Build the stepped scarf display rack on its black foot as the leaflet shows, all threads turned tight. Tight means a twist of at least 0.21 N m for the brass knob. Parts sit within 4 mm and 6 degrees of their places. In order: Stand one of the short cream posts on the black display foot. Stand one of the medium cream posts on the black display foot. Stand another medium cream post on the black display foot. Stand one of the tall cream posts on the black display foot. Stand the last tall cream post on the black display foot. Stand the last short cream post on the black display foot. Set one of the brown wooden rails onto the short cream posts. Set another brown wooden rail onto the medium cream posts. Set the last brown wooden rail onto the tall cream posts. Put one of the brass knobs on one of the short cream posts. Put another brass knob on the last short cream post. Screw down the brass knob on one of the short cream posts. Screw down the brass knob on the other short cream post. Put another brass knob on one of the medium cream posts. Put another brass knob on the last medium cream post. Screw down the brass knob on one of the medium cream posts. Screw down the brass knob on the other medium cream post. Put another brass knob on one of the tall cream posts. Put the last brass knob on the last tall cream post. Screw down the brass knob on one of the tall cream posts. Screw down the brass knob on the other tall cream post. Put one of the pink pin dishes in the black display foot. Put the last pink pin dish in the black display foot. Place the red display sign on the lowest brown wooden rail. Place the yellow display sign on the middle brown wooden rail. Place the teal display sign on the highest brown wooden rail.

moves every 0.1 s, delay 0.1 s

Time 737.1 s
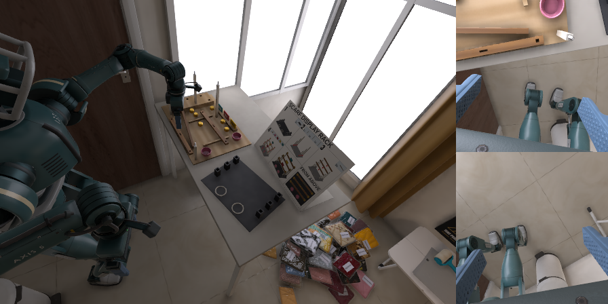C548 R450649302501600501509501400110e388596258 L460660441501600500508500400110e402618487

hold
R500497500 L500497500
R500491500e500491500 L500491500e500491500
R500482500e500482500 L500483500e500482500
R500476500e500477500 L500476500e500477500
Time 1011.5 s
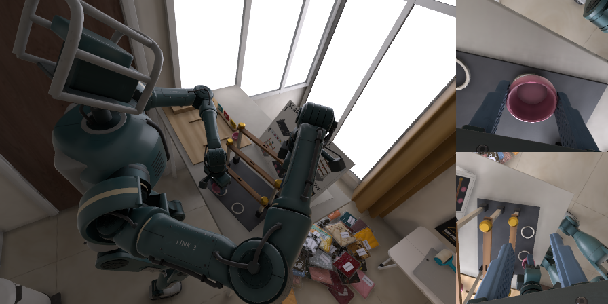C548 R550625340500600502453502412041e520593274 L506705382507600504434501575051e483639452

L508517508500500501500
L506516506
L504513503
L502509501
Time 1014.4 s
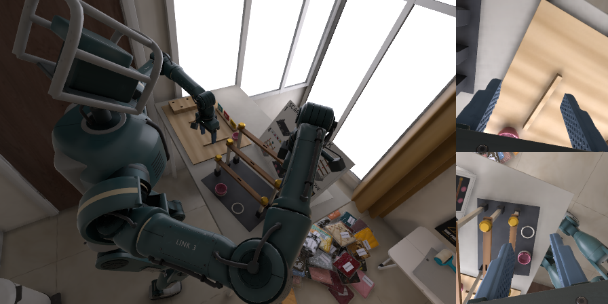C548 R550625340500600502453502412041e520593274 L494688443506600504432501574068e435625490

L539517536
L543516532501499499500
L546515528
L548514525e534505487
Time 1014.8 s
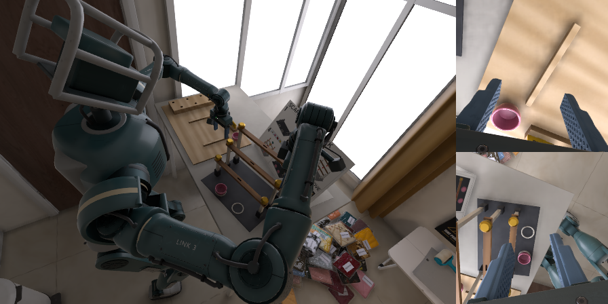C548 R550625340500600502453502412041e520593274 L510695459506600504432501573068e440627489

L543511521
L534508515
L521506508
hold
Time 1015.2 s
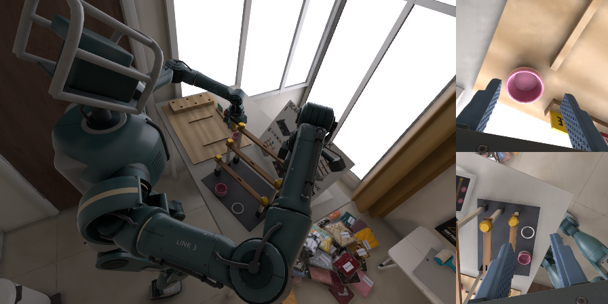C548 R550625340500600502453502412041e520593274 L527701469506600504432501573068e453630484

hold
L501499499
hold
hold
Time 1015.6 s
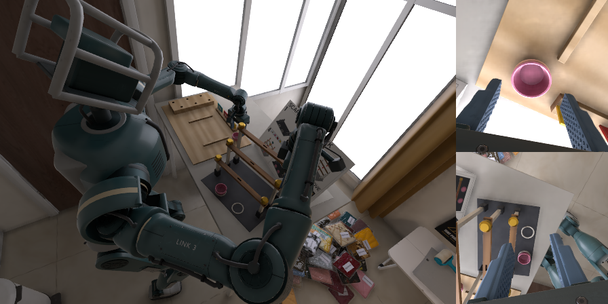C548 R550625340500600502453502412041e520593274 L529701470506600504432501573068e454630483

L500500500
L500502500
L500512499500499500500
L499523498
L499526498500499500500
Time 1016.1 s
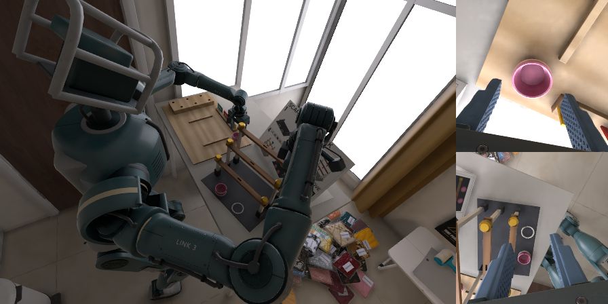C548 R550625340500600502453502412041e520593274 L530703470506600504431501573068e455631482

L500522499
L500513500
hold
hold
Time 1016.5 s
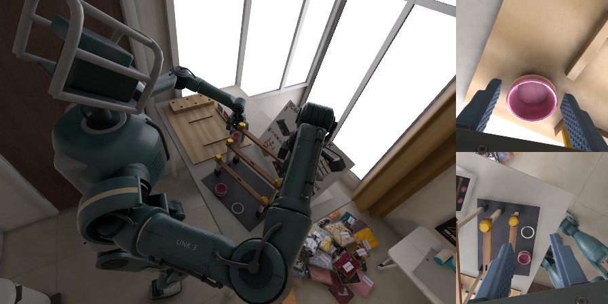C548 R550625340500600502453502412041e520593274 L530712469506600504430501572068e456635481

L499500500500500500478
hold
L500500500
hold
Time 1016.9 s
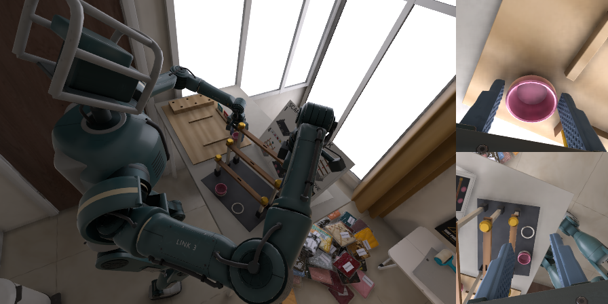C548 R550625340500600502453502412041e520593274 L529712469506600504431501572057e456635481

hold
hold
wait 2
L500485498
L500468495
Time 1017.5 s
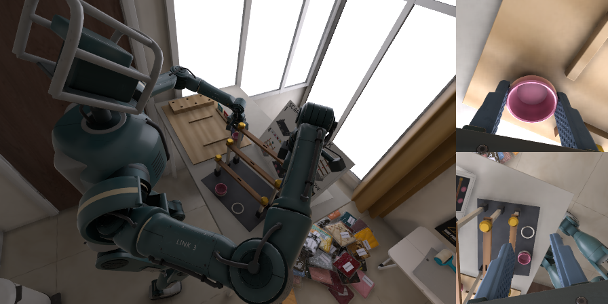C548 R550625340500600502453502412041e520593274 L529712469506600504431501572050e456635481

L500457489
L499454483
L499451479
L498450478e502479501
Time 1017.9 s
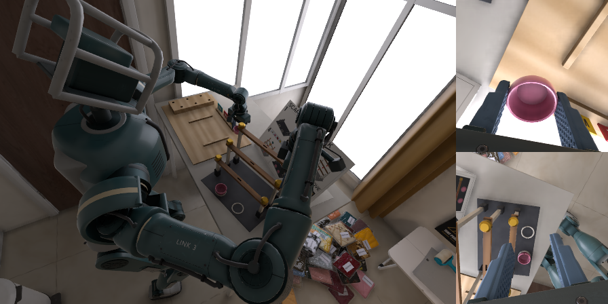C548 R550625340500600502453502412041e520593274 L529693463507600505431501572050e454629483

L498450477e505478499
L499450476500501500500e507479498
L499450476e509480495
L499450476e509479494
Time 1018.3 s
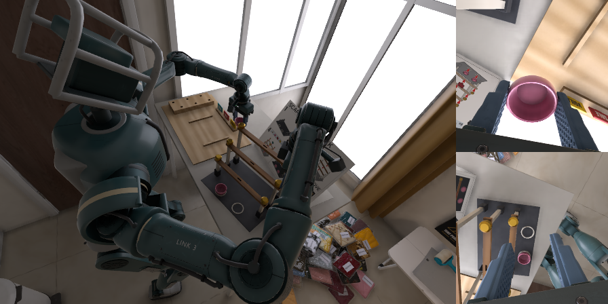C548 R550625340500600502453502412041e520593274 L528671453507600505431501573050e456620483

L499451476
L499452475
L499457469
L498467462
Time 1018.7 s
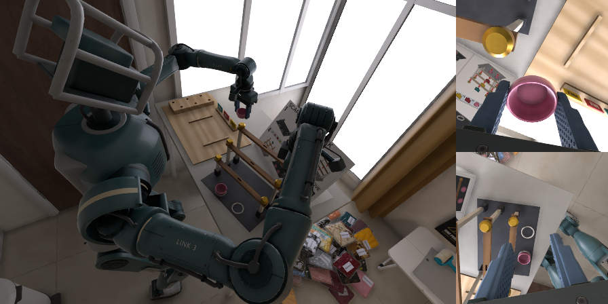C548 R550625340500600502453502412041e520593274 L528650443507600505431501573050e460611479

L497481453
L497495447500501500500
L497509448
L497519450
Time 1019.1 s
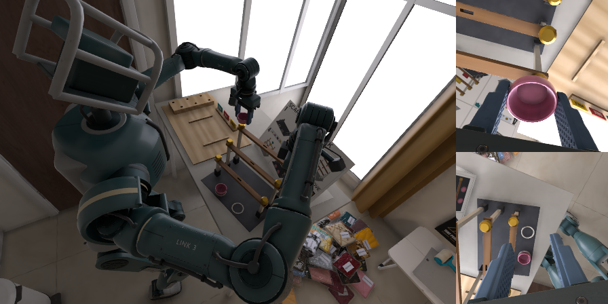C548 R550625340500600502453502412041e520593274 L527643422507600505432501573050e469605472

L497528453
L497532455499501500500
L497534456
L497534457500501500500e520511473
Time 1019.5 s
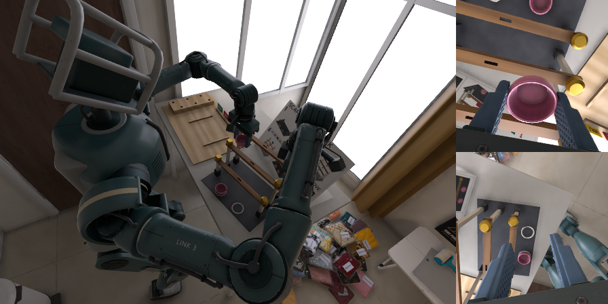C548 R550625340500600502453502412041e520593274 L525656402506600505432501574050e479609462

L498534457
L498534457
L498535458
L497538460500501500500
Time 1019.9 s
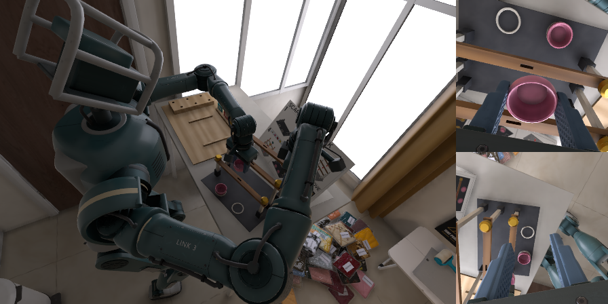C548 R550625340500600502453502412041e520593274 L525671383506600505433500574050e488615449

L497541464
L498544468499501499500
L499547474
L499548479
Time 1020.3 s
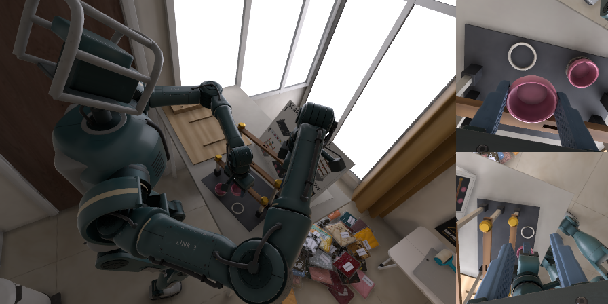C548 R550625340500600502453502412041e520593274 L524689368506600505434501575050e493624436

L499539486
L499528491
L499514496
hold
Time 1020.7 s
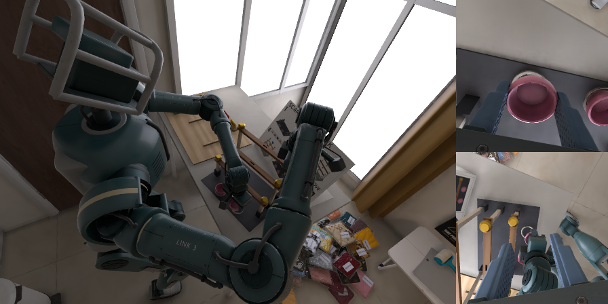C548 R550625340500600502453502412041e520593274 L524704362506600504434501575050e494634428

hold
hold
hold
L504507504
L508515507500500501500
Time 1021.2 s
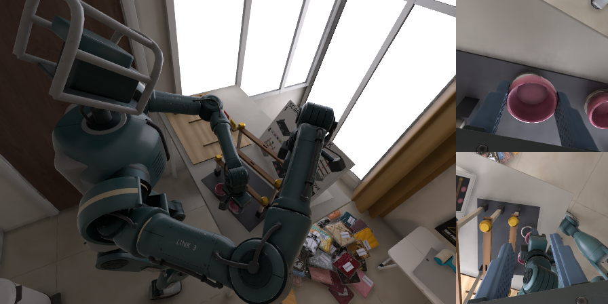C548 R550625340500600502453502412041e520593274 L524705362507600504434501575050e494634428

L509518508
L507516506
L504513503
L501509501
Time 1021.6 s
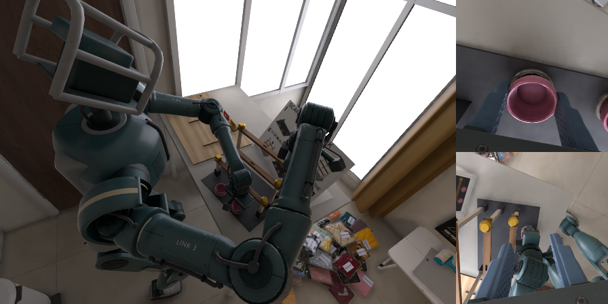C548 R550625340500600502453502412041e520593274 L527712365505600504433500575050e493638428

hold
L500502500
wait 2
L500502500500500501510
hold
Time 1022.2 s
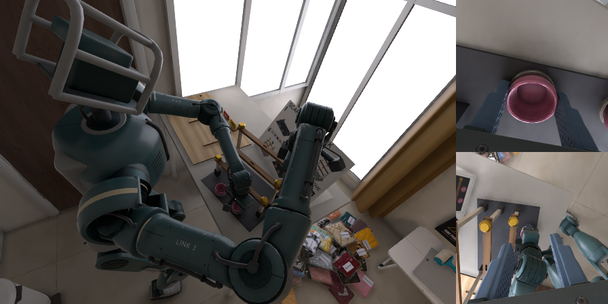C548 R550625340500600502453502412041e520593274 L527713365506600504434501575050e493639428

hold
hold
L500492500
L500479500
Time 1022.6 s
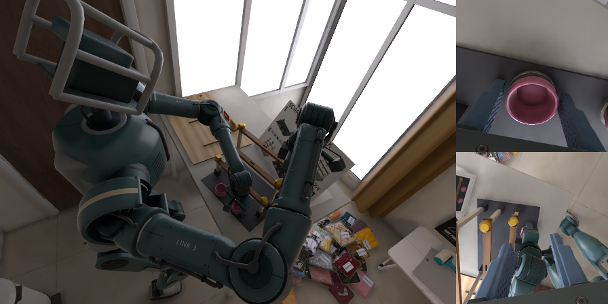C548 R550625340500600502453502412041e520593274 L527714365505600504434500575060e493639428

L500466502500501500460
L500458505500502500460
L500454510500504500464
L499452516500506500500
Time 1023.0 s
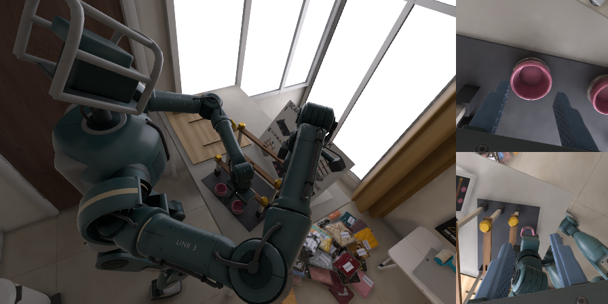C548 R550625340500600502453502412041e520593274 L527701366505600504435501576046e493632431

L499454523500508501500
L499457529500510501500
L498459534500512501500
L497462537500514501500
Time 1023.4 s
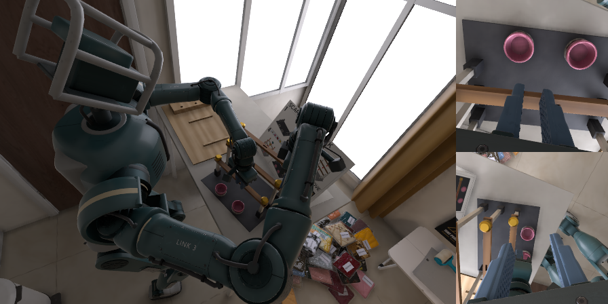C548 R550625340500600502453502412041e520593274 L526681375506600503444501583019e491621442

L498464539500514501500
L498465540500514501500
L497465540500514501500
L497466540500515501500
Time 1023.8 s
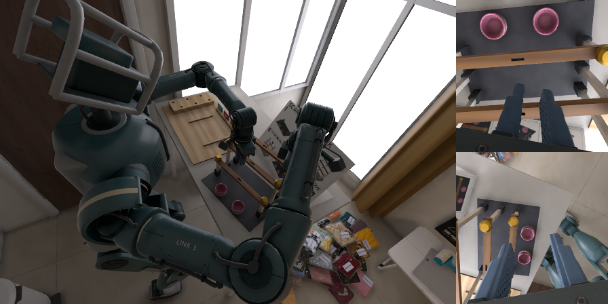C548 R550625340500600502453502412041e520593274 L525664392506600502463501593019e484613456

L498468542500515501500
L498471544500515501500
L497476547500517501500
L496484549500518501500
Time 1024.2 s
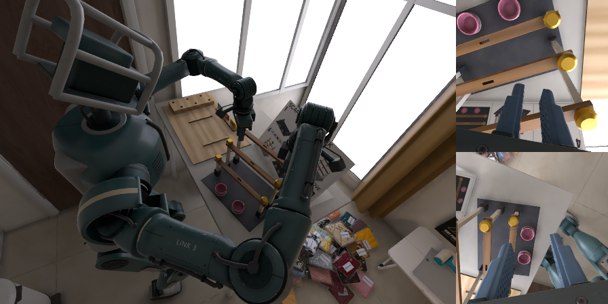C548 R550625340500600502453502412041e520593274 L524650410505600500485501599019e474608468

L496493551500518501500
L496499551501518501500e472502522
L496509550501518501500
R500500500 L497520548500518501500
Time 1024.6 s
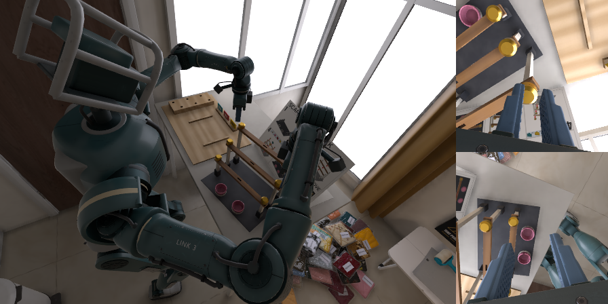C548 R550625340500600502453502412041e520593274 L522646432504600499512501599019e462609478

L497528545500517501500
L497530544501516500500
L496531543501516500500
L496531544500516501500
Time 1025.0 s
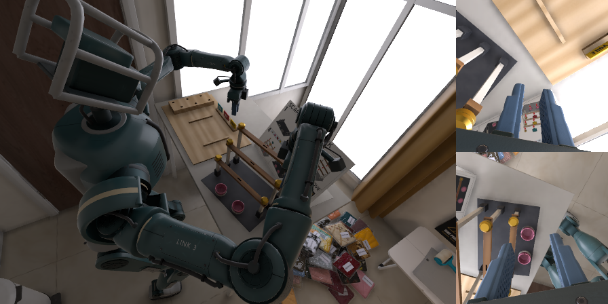C548 R550625340500600502453502412041e520593274 L520657452503600499537500593019e452615485

L496531544500515501500
L496531544501515500500
L496531544501516500500
L496531543501516500500
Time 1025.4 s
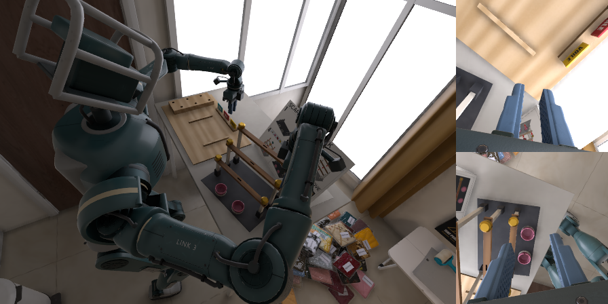C548 R550625340500600502453502412041e520593274 L519670471502600498557500582019e444620488

L496531543501516500500
L496531544501516500500
L496531544501516500500
L497530543501516500500
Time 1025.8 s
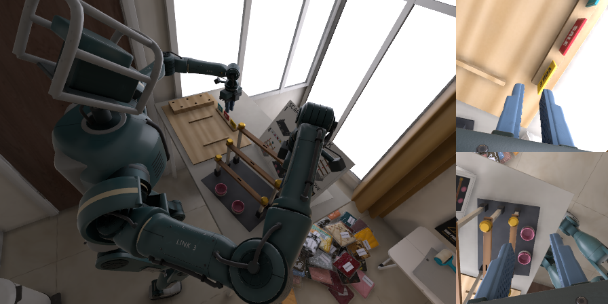C548 R550625340500600502453502412041e520593274 L517684490501600499575500566019e441625489

L497526538501514500500
L498519528500510500500
L499511516500506500500
L500504506
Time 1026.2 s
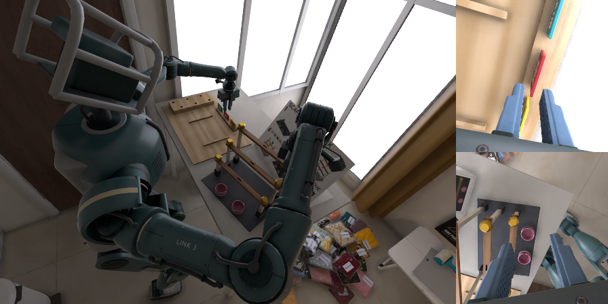C548 R550625340500600502453502412041e520593274 L515695506500600499586500550019e443629487

L501501501501501500500
hold
hold
hold
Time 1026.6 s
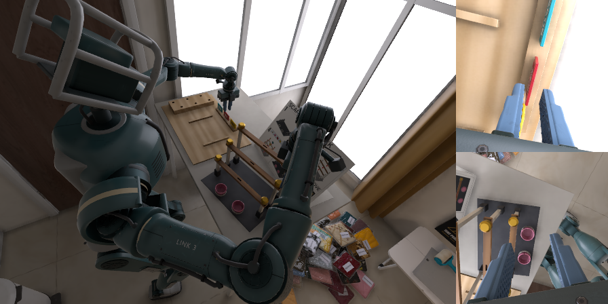C548 R550625340500600502453502412041e520593274 L515696508500600500588500548019e444629487

L499508500e501499500
L499517500499500500500
L499521500
L499522499
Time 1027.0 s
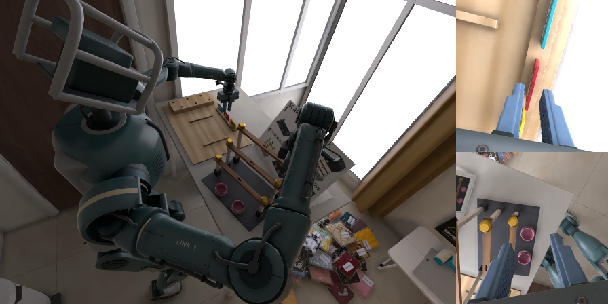C548 R550625340500600502453502412041e520593274 L515700508500600499588500548019e445629487

L499519500
L500515500
L501507500
L500502500
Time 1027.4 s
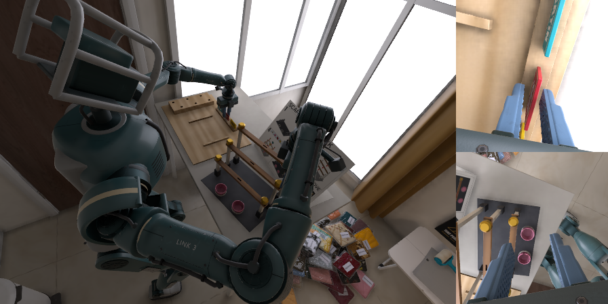C548 R550625340500600502453502412041e520593274 L515708508500600499588500548019e446633486

hold
L499500500500501500481
hold
L500500500
